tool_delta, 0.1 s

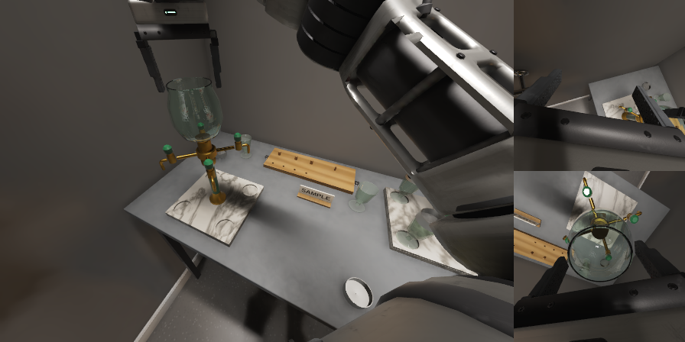R -138 107 383, 0 100 0, -97 0 -24, 104. L -369 -36 242, -43 71 56, 79 0 61, 110. Base. Head -20 43. Camera 510, 0 68 73, 100 0 0

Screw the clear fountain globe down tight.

R501501500500500452500 L500500500 B500500500
